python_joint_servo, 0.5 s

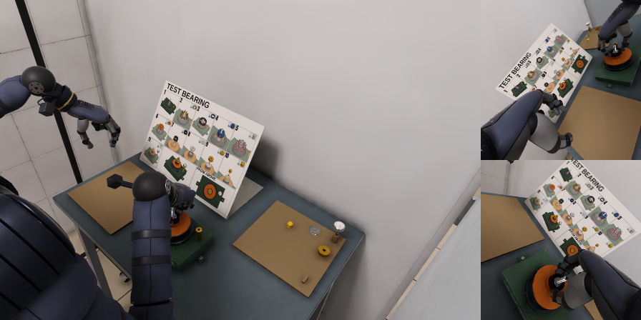R joints 8 16 -28 126 7 -89 20, 442 -103 925, 0 0 -100, 97 26 0, 26, tips 15 25 124, 24 67 125, 6 65 125, -10 43 56, -22 42 51. L joints 29 48 -27 120 58 -77 5, 485 196 1012, 0 0 -100, -77 63 0, 43, tips 15 -18 124, 24 -76 125, 7 -75 125, -10 -40 66, -21 -39 59. Torso joints 780. Base. Camera 20 -510 1568, 70 37 -62, 51 -86 6
right.servo_j([0.136, 0.283, -0.485, 2.194, 0.126, -1.547, 0.344])
right.gripper.move(0.026)
right.move_thumb(0.015, 0.025, 0.124)
right.move_index(0.024, 0.067, 0.125)
right.move_middle(0.006, 0.065, 0.125)
right.move_ring(-0.010, 0.043, 0.056)
right.move_little(-0.022, 0.042, 0.051)
left.servo_j([0.505, 0.832, -0.480, 2.099, 1.007, -1.345, 0.085])
left.gripper.move(0.043)
left.move_thumb(0.015, -0.018, 0.124)
left.move_index(0.024, -0.076, 0.125)
left.move_middle(0.007, -0.075, 0.125)
left.move_ring(-0.010, -0.040, 0.066)
left.move_little(-0.021, -0.039, 0.059)
torso.move(0.780)
base.move(0.000, 0.000, 0.000)

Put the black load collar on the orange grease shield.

right.servo_j([0.159, 0.278, -0.478, 2.212, 0.138, -1.588, 0.342])
right.gripper.move(0.035)
right.move_thumb(0.015, 0.020, 0.124)
right.move_index(0.024, 0.072, 0.126)
right.move_middle(0.006, 0.070, 0.125)
right.move_ring(-0.011, 0.044, 0.055)
right.move_little(-0.022, 0.041, 0.051)
left.move_index(0.024, -0.075, 0.125)
